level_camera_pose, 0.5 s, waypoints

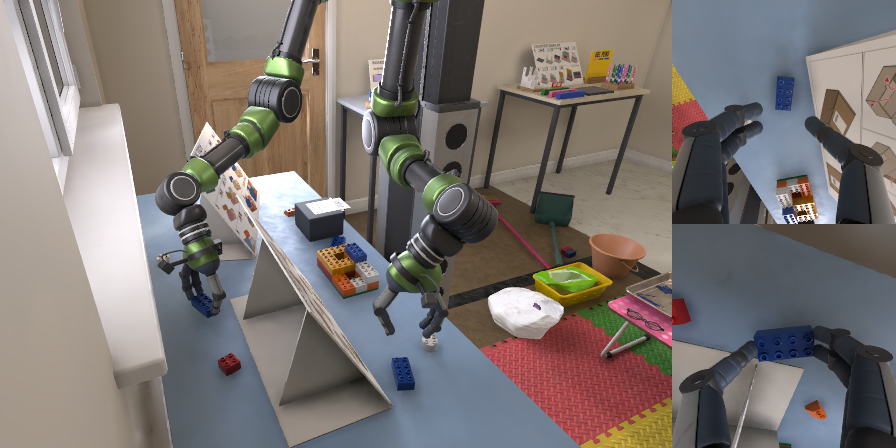R -275 599 770, -6 100 0, -72 -4 69, 58, tips 0 -36 145, 12 38 147, -12 38 147. L 132 536 617, 0 100 0, -100 0 -7, 46, tips 0 32 145, 12 -31 146, -12 -31 146. Base. Camera 660, 0 47 88, 100 -1 0
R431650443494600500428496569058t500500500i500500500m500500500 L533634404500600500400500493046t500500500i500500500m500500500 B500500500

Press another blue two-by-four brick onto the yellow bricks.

R431644443494600500428496569043t500524494i500480497m500480497 L533628405500600500400500493047
